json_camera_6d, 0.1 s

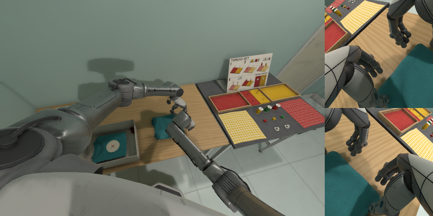R 143 141 842, -22 61 77, 84 -28 46, 50, tips 13 18 134, 25 84 135, 7 84 135, -11 84 131. L 113 41 920, -20 67 72, -98 -18 -10, 50, tips 13 -17 134, 25 -84 135, 6 -84 135, -11 -84 131. Base. Head 18 52. Camera 815, 0 -61 -79
{"right": {"position": [0.143, 0.141, 0.842], "rotation": [-0.496, -0.743, 0.449, 0.841, -0.283, 0.461], "gripper": 0.050, "thumb": [0.013, 0.018, 0.134], "index": [0.025, 0.084, 0.135], "middle": [0.007, 0.084, 0.135], "ring": [-0.011, 0.084, 0.131]}, "left": {"position": [0.113, 0.041, 0.920], "rotation": [-0.067, 0.721, -0.690, -0.978, -0.183, -0.096], "gripper": 0.050, "thumb": [0.013, -0.017, 0.134], "index": [0.025, -0.084, 0.135], "middle": [0.006, -0.084, 0.135], "ring": [-0.011, -0.084, 0.131]}, "base": [0.000, 0.000, 0.000], "head": [0.313, 0.906]}

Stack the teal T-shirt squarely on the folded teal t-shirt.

{"right": {"position": [0.148, 0.144, 0.849], "rotation": [-0.490, -0.747, 0.449, 0.830, -0.243, 0.503], "gripper": 0.050, "thumb": [0.013, 0.017, 0.134], "index": [0.025, 0.083, 0.135], "middle": [0.007, 0.084, 0.135], "ring": [-0.011, 0.084, 0.131]}, "left": {"position": [0.116, 0.044, 0.927], "rotation": [-0.061, 0.724, -0.687, -0.965, -0.218, -0.144], "gripper": 0.050, "thumb": [0.013, -0.017, 0.134], "index": [0.025, -0.083, 0.135], "middle": [0.006, -0.084, 0.135], "ring": [-0.011, -0.084, 0.131]}, "base": [0.000, 0.000, 0.000], "head": [0.313, 0.906]}
